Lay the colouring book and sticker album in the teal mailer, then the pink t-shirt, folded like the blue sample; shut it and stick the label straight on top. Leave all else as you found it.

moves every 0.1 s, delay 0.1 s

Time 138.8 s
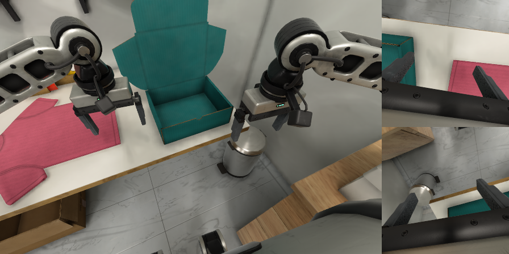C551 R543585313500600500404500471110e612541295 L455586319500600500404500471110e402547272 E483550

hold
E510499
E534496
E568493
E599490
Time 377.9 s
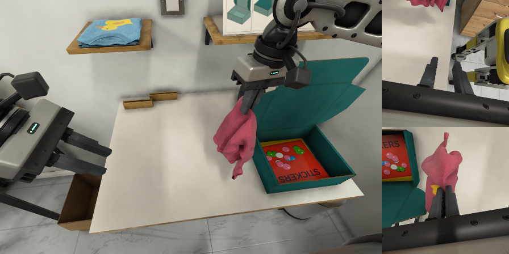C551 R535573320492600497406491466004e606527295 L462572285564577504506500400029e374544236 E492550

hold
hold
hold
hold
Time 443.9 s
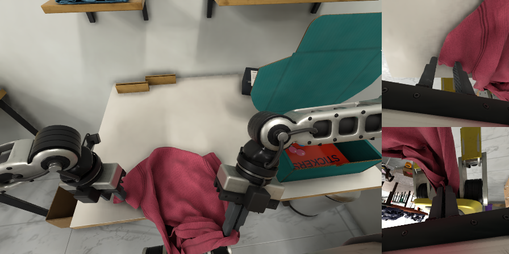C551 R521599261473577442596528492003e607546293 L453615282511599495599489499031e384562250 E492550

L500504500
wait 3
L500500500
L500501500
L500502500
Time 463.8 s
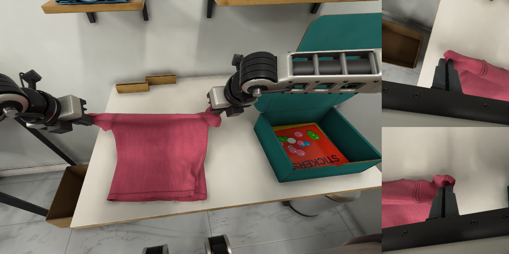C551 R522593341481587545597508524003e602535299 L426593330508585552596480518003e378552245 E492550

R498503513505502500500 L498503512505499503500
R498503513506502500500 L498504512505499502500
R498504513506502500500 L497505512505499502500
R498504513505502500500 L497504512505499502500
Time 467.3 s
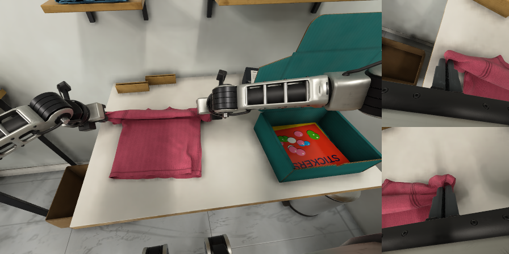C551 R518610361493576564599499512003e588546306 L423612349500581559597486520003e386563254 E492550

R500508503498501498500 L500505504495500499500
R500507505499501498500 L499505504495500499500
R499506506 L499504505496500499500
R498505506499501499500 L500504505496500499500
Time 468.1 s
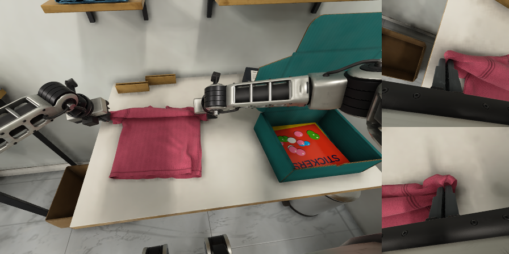C551 R517615365499579561600495508003e582548308 L423616353503588548597485522003e390563261 E492550

R499501504 L500501504497500499500
R499501503500501499500 L500501503
hold
R500500501
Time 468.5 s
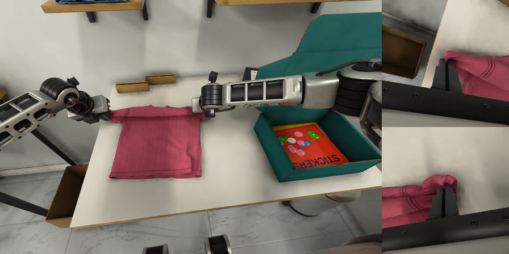C551 R517616367502579561599493507003e579548309 L422616355504589545596485522003e392563264 E492550

hold
L500500500
hold
R501498499499500500500 L500497499499500500500
R501495497 L500494497
R501492494498499500500 L501492494499500499500
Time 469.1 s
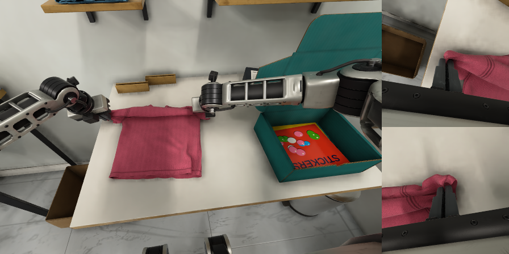C551 R517615367501580560599493507003e579548309 L423615354504590544596485522003e392562264 E492550

R501491492497499501500 L501492491
R501492490497499501500 L501493489498500499500
R502495488496499500500 L501495487497500499500
R502497488496500500500 L501497486497500499500
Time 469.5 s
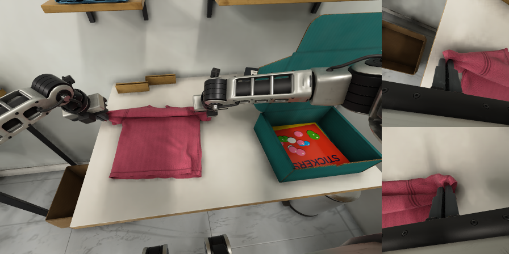C551 R517612363500582557599494509003e582546308 L423612350505590542596484523003e389561262 E492550

R502498487495500500500 L502499486496500499500
R502500486495500500500 L502500485496500499500
R502500487495500500500 L502500486496501499500
R501502487495499500500 L501502487495500499500
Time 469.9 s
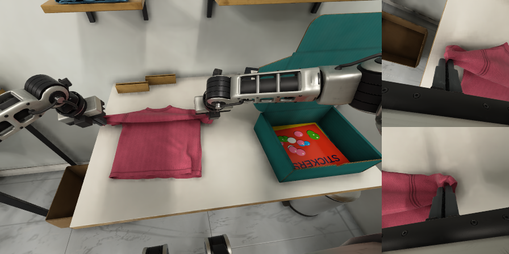C551 R518611357499586551599495509003e585545308 L424611343507592537596484523003e387560259 E492550

R501503488495499500500 L501504489495500498500
R501506488495500500500e503499499 L502505490495500498500
R501507489496500500500e503499499 L502506491495500499500
R501507492497500500500e502501499 L501507493496500499500
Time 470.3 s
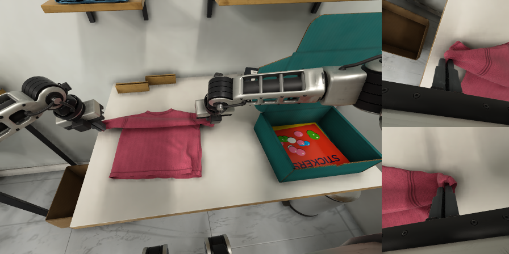C551 R519613351499589545599496511003e586544307 L425613339509595530595483525003e386560258 E492550

R501506494497500500500e502501499 L501506496
R500503497 L500503498499500500500
hold
hold
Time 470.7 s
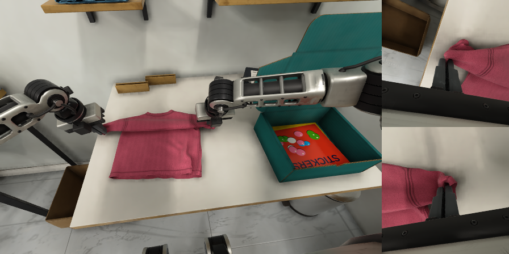C551 R519615349498591542599497511003e586545307 L425615337510596527595483525003e387560258 E492550

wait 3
R500501504501500500500 L500500503501500500500
R500501507503500500500 L499501506502500500500
R499502510504500500500 L499501509503500501500
R499502512504500500500 L499501510504500501500
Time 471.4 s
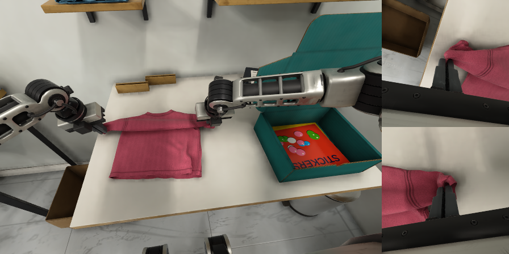C551 R519615351498590544599497511003e586545307 L425615338509595529595483525003e387561258 E492550

R499501512504500500500 L498501511504500501500
R498501512505501499500 L498501512504501501500
R498501512505501499500 L498501512504500501500
R499501512505500500500 L498501512503500501500
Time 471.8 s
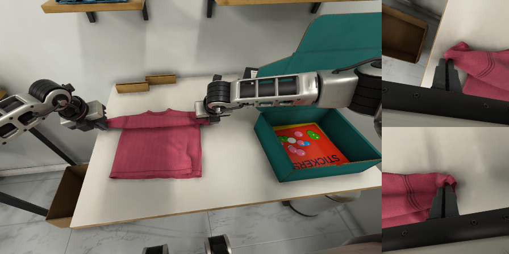C551 R518616356499587549599495510003e584546308 L424616343508594534596483523003e388561260 E492550

R499501511505500500500 L498501512503500501500
R499501511505501500500 L499501512503500501500
R499500509504501500500 L499500510503500501500
R499500507503500500500 L499500508503500501500
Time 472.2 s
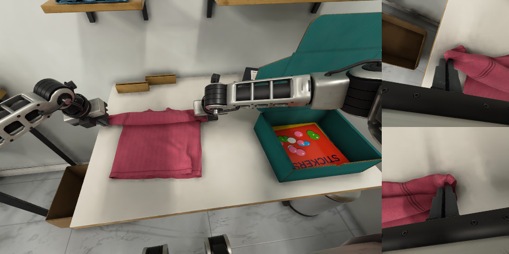C551 R518616361500583556599495509003e582548308 L423616349507592538596483523003e390562262 E492550

hold
hold
hold
hold
R500501500500500500510 L500500500500500500510
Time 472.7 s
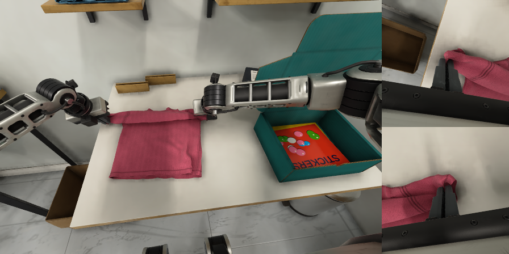C551 R517616363499581558599494509003e582548308 L423616351506591541596483522003e390562262 E492550

R500501500500500500507 L500500500500500500507
hold
R500500500500500500496
hold
R500499500500500500496
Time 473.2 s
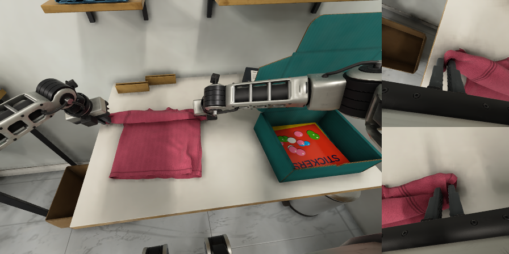C551 R517617363499581558599494509013e582548308 L423616351506591541596483522009e390562262 E492550

hold
hold
R500500500500500500510 L500500500500500500508
L500499500
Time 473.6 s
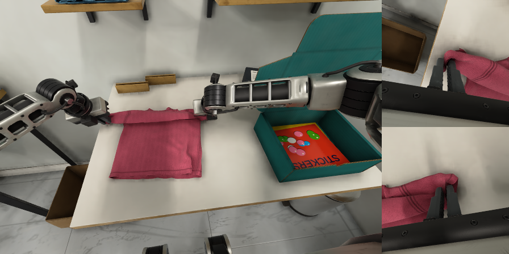C551 R517616363499581558599495509008e582548308 L423616351506591541596483522009e390562262 E492550

R500498499500500500508 L500497499500500500509
R500496497 L499495498
R500492495 L499492497
R500489493 L499488495
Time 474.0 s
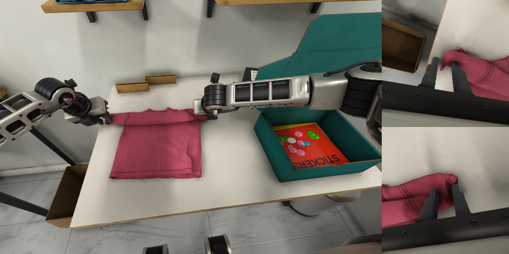C551 R517615362499581558599495509026e582548308 L423615350506591541596483522026e390562262 E492550

R500489492499499500500 L500488494499500500500
R500492493498497499500 L500492495
R499494495498495499500e504492500 L501496496498499500500
R498493494497494499500e504491500 L501496496498498500500
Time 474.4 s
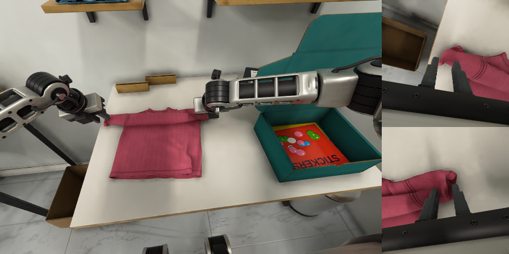C551 R517611359499582557599494511026e584545308 L423611348506591540596484523026e388560261 E492550

R499492493496493499500e506491499 L502494495498498500500
R499490492495492499500e506490499 L502492494498499500500
R499489491495491499500 L502492494498498500500
R498489489495489499500 L502491493497498500500
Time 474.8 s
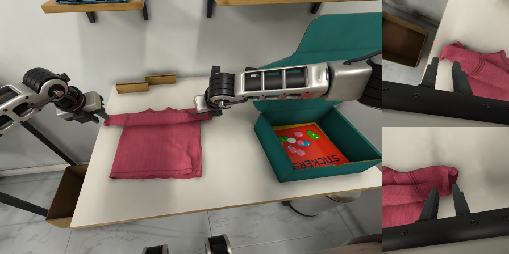C551 R517607356494585552597494522026e587541307 L424608346505593537595484525026e388559261 E492550

R498489488494488498500 L503490491496498500503
R498489487493487498500 L504490491496497500500
R497491486493486498500 L504491490496497500500
R498494487494486498500 L504493490496497499500
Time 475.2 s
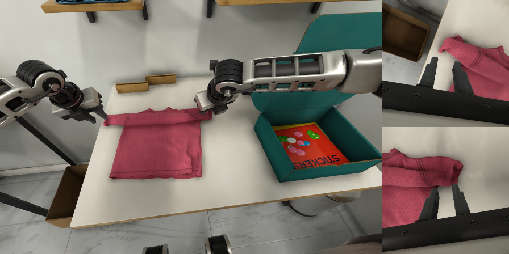C551 R516602351488590542592494540026e590537306 L425604342504594533594486530029e387557261 E492550

R498497487495486497500 L504496490496497499500
R497499487496486496500 L504499490496496500500
R497499487497486496503 L504500490497496500500
R497499487497485496500 L504500490497496500500
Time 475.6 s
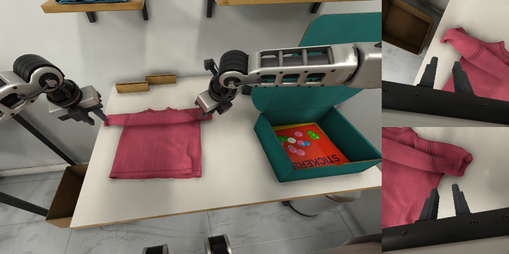C551 R515601345484593532580494559026e591535306 L427602337503596527592487536029e387557261 E492550

R497500488498485496500 L504500490497495500500
R497500488498486496500e496495502 L505500491497496500500
R497500487498486495500e497494502 L504501491496496500500
R496499487497485496500e497495502 L504500491497496499500
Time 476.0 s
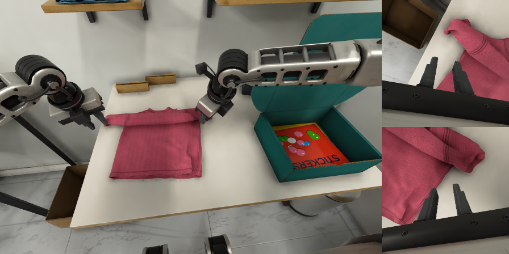C551 R514600339483595525565492576029e591533306 L428602333501597524590489542029e387557261 E492550

R496499488497485496500 L505500491497496499500
R496500488498486496500 L505500491497496500500
R496500488498486496500 L505500492497496500503
R496500487498485496500 L505500491497495500500
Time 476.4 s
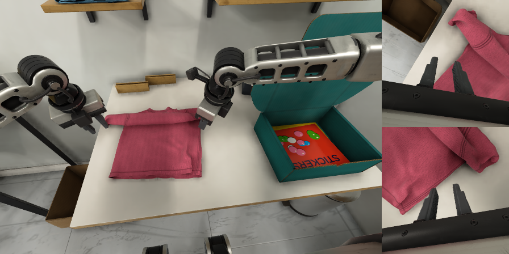C551 R512600334485597518545491589029e589532307 L431602329501598519587490548029e387557262 E492550

R496500487498485496500 L505500491497495500500
R496500488497485496500 L505500491497496499500
R496500488497485495500 L505500492496496499500
R496499488498486496500 L504500491496496500500
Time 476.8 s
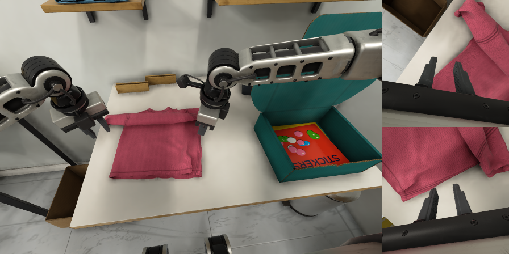C551 R510600327488599510520492598029e585531309 L433602325500599514583492556032e388558262 E492550

R496500488498486496500 L505500491497496500500
R496500488498485496500 L505500491497496500500
R496500488498485496500 L505500492497496500503
R497500488497485496500 L506500491497496500500
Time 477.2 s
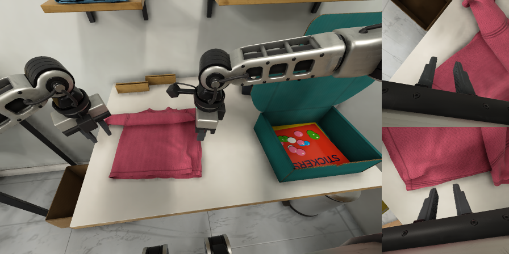C551 R508600323492600506500494600029e583530310 L435602321499600509580495560032e388558262 E492550

R497500488497486496500 L506500490497496499500
R497500488498486496500 L506500490497496499500
R497500488499485496500 L505500491497495500500
R497501489499485498500e493496502 L506500491497495500500
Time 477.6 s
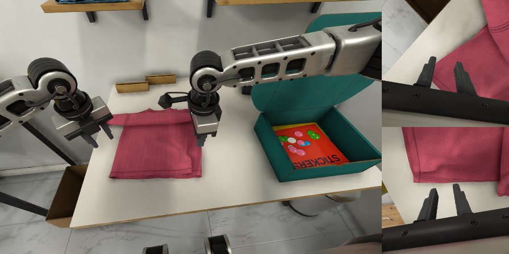C551 R507600317498600501477499597029e578530311 L437601317500600505575497566035e389559263 E492550

R497503489499485499500 L506501490497496500500
R497504489500485500500 L506501489497496500500
R497505489500485500500 L507502489498495499500
R497507489500485500500 L508504489499495499500
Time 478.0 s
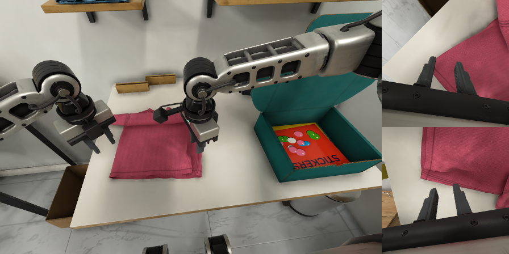C551 R506601312500600500453500588029e575529312 L441602312500600500570500571035e390560263 E492550

R497508489500485500500 L507506490500496500500
R497508490500486500500 L506507491500497500500
R497507492500488500500 L505507492500497500500
R498507492500489500500 L505506493500497500500
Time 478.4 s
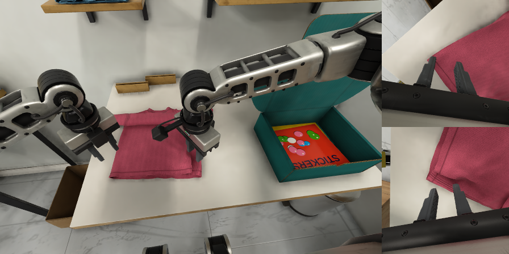C551 R504604308500600500436500577029e574531312 L443604308500600500566500575035e390562262 E492550

R498506493500490500500 L505506494500497500500
R498505494500492500500 L504505494500498500500
R499505495500493500500 L503504495500498500500
R499504496500494500500 L502504496
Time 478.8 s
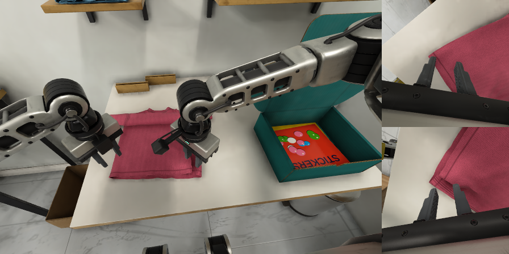C551 R503607305500600500425500566029e572532313 L445607305500600500563500578035e390563261 E492550

R499502497500496500500 L502503498
L501501499
hold
hold
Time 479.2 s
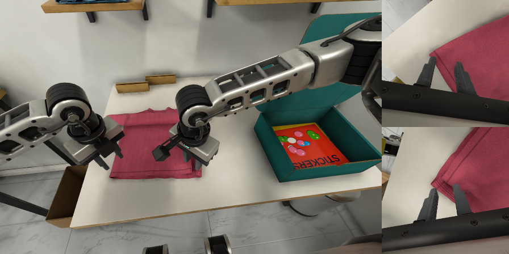C551 R503608303500600500421500561029e572533313 L446608304500600500562500579035e390564260 E492550

hold
R500504500500500501500 L500504499
R500508499 L501507497500499500500
R500510498501500502500 L501510496
R500511499502501502500 L501511497
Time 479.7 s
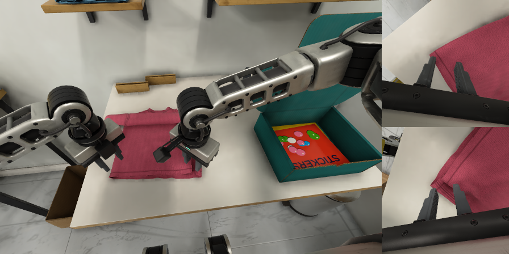C551 R503610303499600500421499561029e572535313 L446610303500600500561500579035e390565259 E492550

R500512499 L501512497
R500512499501500501500 L501512498
R500510499 L500511499
R501508499 L500509499e500500500
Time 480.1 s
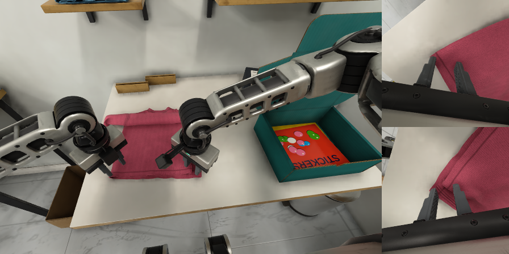C551 R503615303497600502421496562029e572537312 L447615302500600500561500579035e390567258 E492550

R500505500 L500505500
hold
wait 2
L500501500
R500501500 L500503500
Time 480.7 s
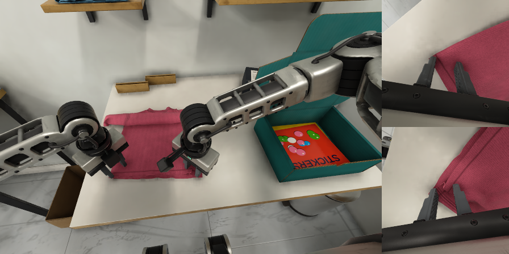C551 R503617302497600502421496562029e572538312 L447617302500600500561500579035e390566258 E492550

R500502500 L500504499
L500504499
L500503500500500500497
R500501500 L500503500
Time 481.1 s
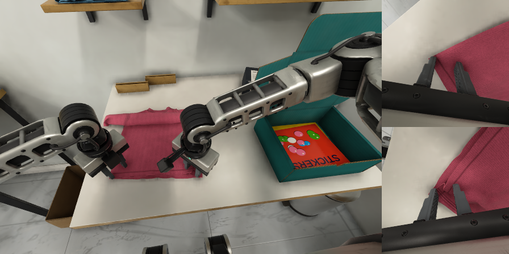C551 R503618302497600502421496562029e572539312 L447618302500600500561500579035e390567257 E492550

R500502500 L500504500
L500504500
R499501501500500500495 L500504501500500500494
R498501502 L501503501
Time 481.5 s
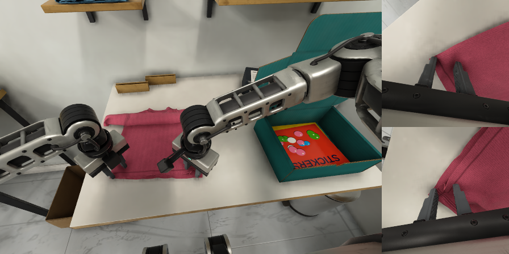C551 R503618302497600503421496562029e572539313 L447619302500600500561500579032e390567258 E492550

R498502502500500500490 L501503502500500500494
L502503503
R498501501500500500494 L502503502500500500495
R498501502 L502503502
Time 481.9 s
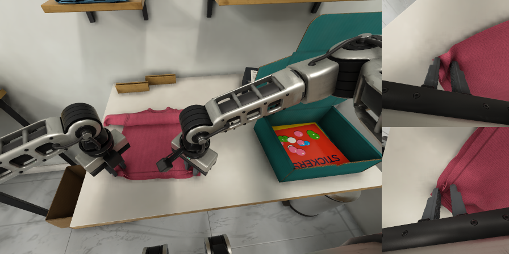C551 R502618303497600503421496562013e571539313 L447619303500600500561500579016e391567259 E492550

R498502502500500500497 L501503502500500500494
R498502502 L502503503
R498502502500500500497 L502503503500500500497
R498502502
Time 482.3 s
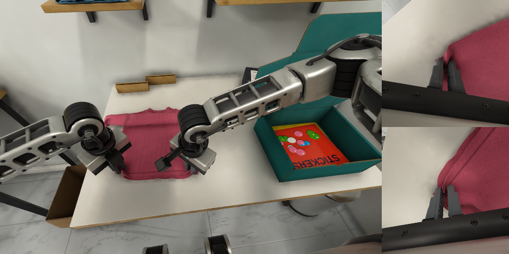C551 R502619304497600503421496561010e570539313 L448619304500600500561500579009e391568259 E492550

R499502501499500500495 L501503502
hold
hold
R500503501
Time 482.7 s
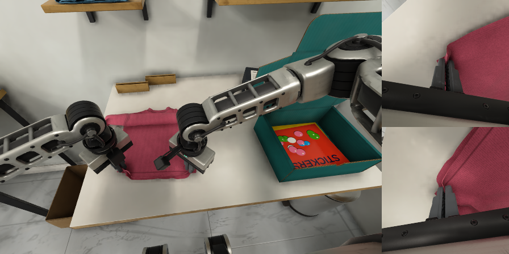C551 R501619304497600502421496561003e570539313 L449619305500600500561500579004e392568260 E492550

hold
L500504501
R500502500
hold
L500503500
R500503500
hold
hold
hold
L500504500
R500502500
hold
hold
R500503501
hold
L500503500
hold
R500502500 L500504501
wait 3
R500503500
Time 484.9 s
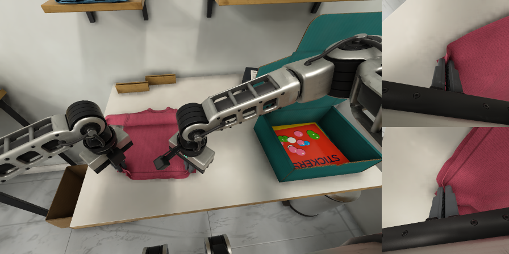C551 R501619304497600502421496561003e570540313 L449619305500600500561500579004e392568260 E492550

L500503500
hold
L500504500
hold
R500502500
hold
hold
R500503500
hold
hold
hold
L500505500
hold
R500502500 L500504500
hold
R500503500
hold
hold
hold
R500502500
hold
hold
R500503500
hold
hold
hold
R500502500
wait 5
R501501500 L500502499
R501499499 L500499498
R501497497 L500497495499500500500
R502496495 L501496492
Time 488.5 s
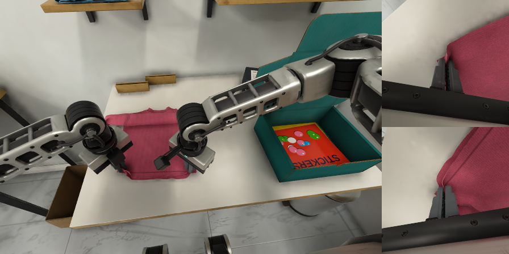C551 R501618304497600502421496561003e570539313 L449618304500600500561500579004e392568260 E492550

R503496493499500499500 L502497489499500500500
R504498491498500499500 L503499487498500500500
R503499489497500499500 L503499487
R503500489497500499500 L503499487498500500500
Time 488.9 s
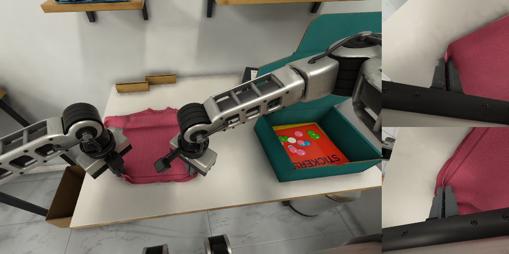C551 R502617301498600501421498561003e571539313 L450617300500600498561502579004e391568259 E492550

R503500489497500499500 L503500487498500500500
R504500489497500498500 L503500486498500499500
R503500489 L503500486
R502501489498500499500 L503500487499500500500
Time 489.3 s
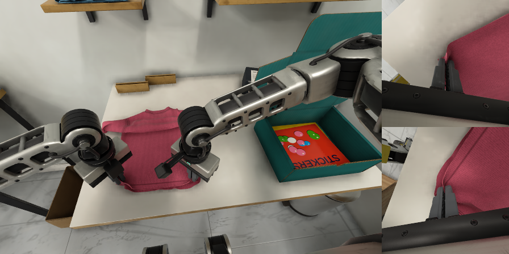C551 R504616295500600496421502561003e571539313 L451617293501600495561503579004e390568256 E492550

R503501489 L503501487498500500500
R503500489499500500500 L503501487
R503500489499500500500 L502500486499500500500
R502501489 L502500486499500500500
